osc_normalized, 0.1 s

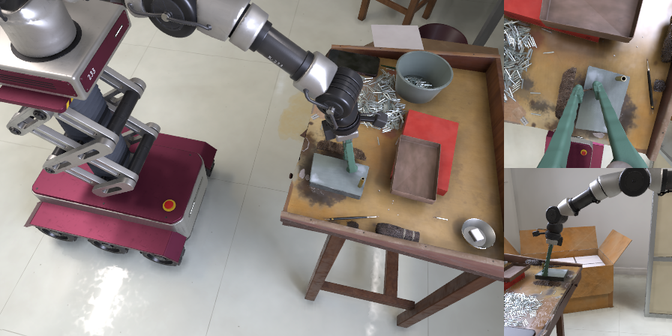R 819 -75 38, 26 9 -96, 33 -94 0, 20. Camera 716 -628 836, -14 51 -85, 97 23 -2

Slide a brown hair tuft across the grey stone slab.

[-0.035, 0.000, 0.020, -0.003, -0.014, 0.014, 0.64]
